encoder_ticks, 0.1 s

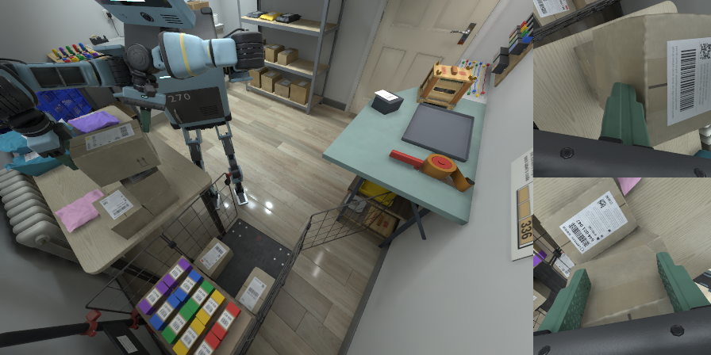R joints 138 52 -103 94 107 -108 114, 475 -343 1096, -18 -11 -98, -93 -30 20, 66. L joints 134 4 -88 107 -95 72 -67, 399 -137 1108, 35 -36 -86, 2 -92 39, 0. Torso joints 436. Base. Camera 1027 134 1490, -62 15 -77, 25 97 -2
3617,2644,880,3122,3268,820,3341,66,3573,2093,1048,3262,962,2862,1286,0,436,0,0,2048

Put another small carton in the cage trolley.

3619,2641,881,3127,3271,820,3348,66,3572,2093,1050,3262,955,2854,1286,0,436,5,7,2059
